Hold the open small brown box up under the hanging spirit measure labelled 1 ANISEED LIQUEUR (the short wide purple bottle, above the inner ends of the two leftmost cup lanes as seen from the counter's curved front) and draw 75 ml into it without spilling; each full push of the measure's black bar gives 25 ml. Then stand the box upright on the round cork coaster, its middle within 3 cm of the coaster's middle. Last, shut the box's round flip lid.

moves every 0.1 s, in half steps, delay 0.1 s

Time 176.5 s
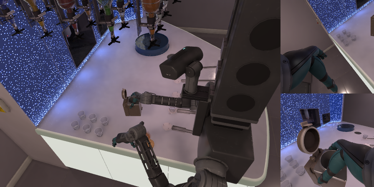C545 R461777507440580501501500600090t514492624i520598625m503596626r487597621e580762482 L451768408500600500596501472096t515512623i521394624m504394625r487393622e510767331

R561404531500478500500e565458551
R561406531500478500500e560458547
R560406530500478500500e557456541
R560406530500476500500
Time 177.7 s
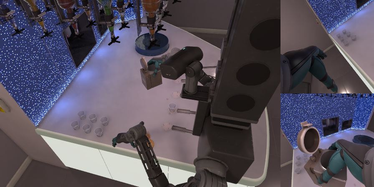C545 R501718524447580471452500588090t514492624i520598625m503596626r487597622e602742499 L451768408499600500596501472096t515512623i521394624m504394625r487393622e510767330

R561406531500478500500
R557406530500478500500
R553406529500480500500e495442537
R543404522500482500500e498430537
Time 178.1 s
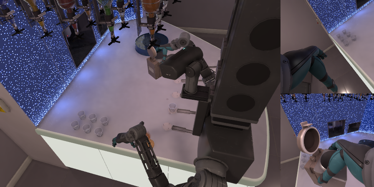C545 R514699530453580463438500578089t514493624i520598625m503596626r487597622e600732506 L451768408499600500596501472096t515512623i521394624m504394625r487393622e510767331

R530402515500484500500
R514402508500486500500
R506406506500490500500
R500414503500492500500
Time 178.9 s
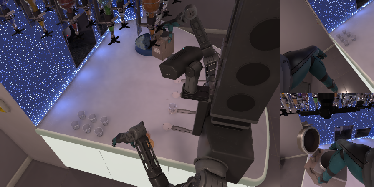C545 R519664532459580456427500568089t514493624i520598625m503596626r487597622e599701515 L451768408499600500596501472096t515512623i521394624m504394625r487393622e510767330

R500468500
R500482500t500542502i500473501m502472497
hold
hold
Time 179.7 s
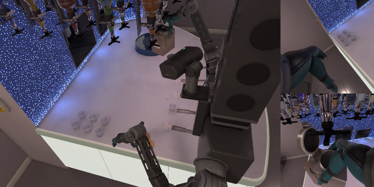C545 R520656532460580455426500567091t514491624i520598625m504596626r487597622e600694515 L451768408499600500596501472096t515512623i521394624m504394625r487393622e510767330

R503470500
R503472500
R503474500
R501472501t502543502
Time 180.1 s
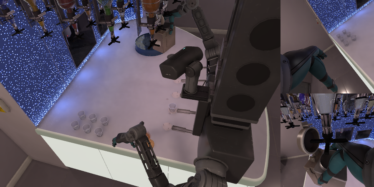C545 R520651532460580455426501567091t514491624i520598625m504596626r487597622e600689515 L451768408499600500596501472096t515512623i521394624m504394625r487393622e510767330

R501474501
R501480501
R501482501t502549501m500477497r501493501
hold
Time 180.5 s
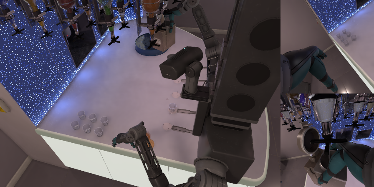C545 R520648532459579454426501567090t514492624i520598625m504596626r487597622e600687515 L451768408500600500596501472096t515512623i521394624m504394625r487393622e510767331

hold
hold
hold
R503484506
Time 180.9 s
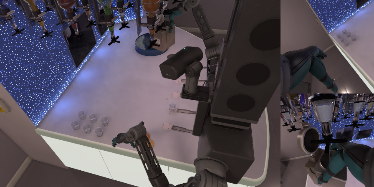C545 R520648532458578453426501567090t515492624i520598625m503597626r487597622e600688515 L451768408499600500596501472096t515512623i521394624m504394625r487393622e510767331

hold
hold
hold
hold
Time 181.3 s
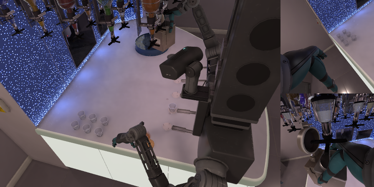C545 R520648532458578453426500567090t515492624i520598625m503597626r487597622e600688515 L451768408499600500596501472096t515512623i521394624m504394625r487393622e510767331

hold
hold
hold
hold
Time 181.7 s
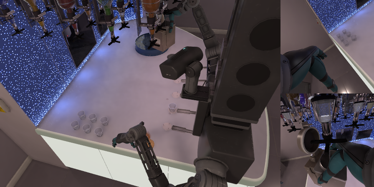C545 R520648532458578453426500567090t515492624i520598625m503597626r487597622e600688515 L451768408499600500596501472096t515512623i521394624m504394625r487393622e510767331

hold
hold
hold
hold
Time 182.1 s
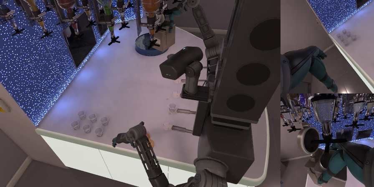C545 R520648532458578453426500567090t515492624i520598625m503597626r487597622e600688515 L451768408499600500596501472096t515512623i521394624m504394625r487393622e510767331

hold
hold
hold
hold
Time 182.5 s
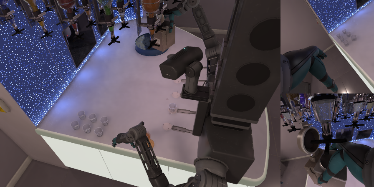C545 R520648532458578453426500567090t515492624i520598625m503597626r487597622e600688515 L451768408499600500596501472096t515512623i521394624m504394625r487393622e510767330

R503498506
R503510506
R501522504
R500522503
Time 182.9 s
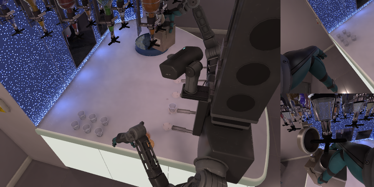C545 R520651532458579455426499567090t515492624i520598625m503597626r487597622e600691515 L451768408499600500596501472096t515512623i521394624m504394625r487393622e510767330

R500512503
R500504500
hold
hold
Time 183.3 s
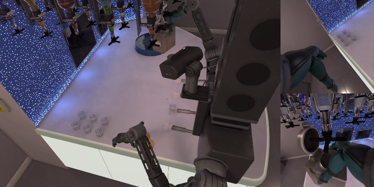C545 R520653532459580455426500567090t515492624i520598625m503597626r487597622e600692515 L451768408499600500596501472096t515512623i521394624m504394625r487393622e510767330

hold
hold
hold
hold
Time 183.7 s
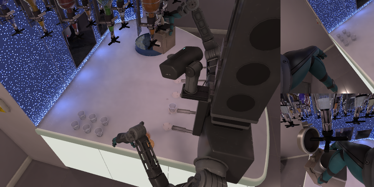C545 R520653532460580455426500567090t515492624i520598625m503597626r487597622e600692515 L451768408499600500596501472096t515512623i521394624m504394625r487393622e510767330

hold
hold
hold
hold
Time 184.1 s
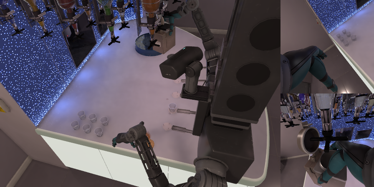C545 R520653532460580455426500567090t515492624i520598625m503597626r487597622e600692515 L451768408499600500596501472096t515512623i521394624m504394625r487393622e510767330

hold
hold
hold
hold
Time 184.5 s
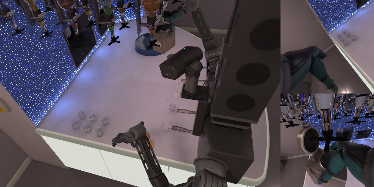C545 R520653532460580455426500567090t515492624i520598625m503597626r487597622e600692515 L451768408499600500596501472096t515512623i521394624m504394625r487393622e510767330

hold
hold
hold
hold
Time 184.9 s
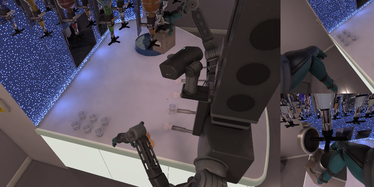C545 R520653532460580455426500567090t515492624i520598625m503597626r487597622e600692515 L451768408499600500596501472096t515512623i521394624m504394625r487393622e510767330

hold
hold
hold
R500496503
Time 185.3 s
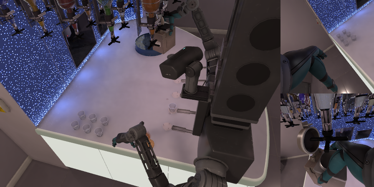C545 R520653532460580455426500567090t515492624i520598625m503597626r487597622e600692515 L451768408499600500596501472096t515512623i521394624m504394625r487393622e510767330

hold
hold
R500496500
hold
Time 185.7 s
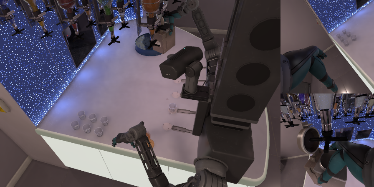C545 R520653532460580455426500567090t515492624i520598625m503597626r487597622e600692515 L451768408499600500596501472096t515512623i521394624m504394625r487393622e510767330

hold
hold
R501494501
R501484501
